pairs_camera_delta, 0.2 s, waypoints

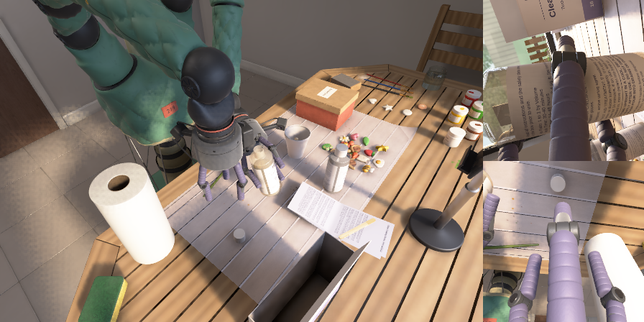R -33 54 564, 6 71 70, -1 70 -71, 60. L 73 33 648, 47 76 -44, -32 62 72, 69. Camera 624, -6 -71 -70

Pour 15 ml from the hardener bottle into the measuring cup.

R: position x=+12 y=+37 z=+34 rotation rx=-0.7 ry=-4.7 rz=-5.2 | L: position x=+22 y=-24 z=+30 rotation rx=+3.3 ry=+3.9 rz=-7.5 grip=-10
